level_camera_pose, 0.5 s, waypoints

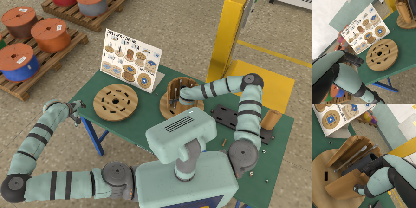R 132 1103 790, 0 100 0, 8 0 100, 15, tips 13 25 104, 18 52 105, 3 53 105. L -360 943 602, 0 100 0, -17 0 -99, 81, tips 13 10 103, 18 -89 104, 3 -90 105. Base. Camera 1289, -1 82 57, 100 1 0
R533776447500600500508500600015t500500500i500500500m500500500 L410736400500600500483500401081t500500500i500500500m500500500 B500500500

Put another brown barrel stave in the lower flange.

R533777450501600498509502600001t502518494i499488495m500493497
